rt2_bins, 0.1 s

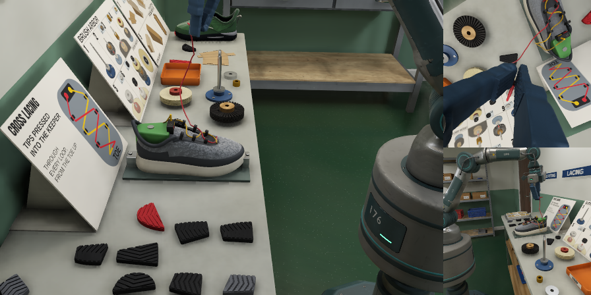R 536 -386 1150, 15 7 -99, 88 44 16, 3. Base. Camera 849 650 1502, -29 -79 -54, -94 34 2

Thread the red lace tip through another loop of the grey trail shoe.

0 135 118 126 124 124 116 247 128 128 128
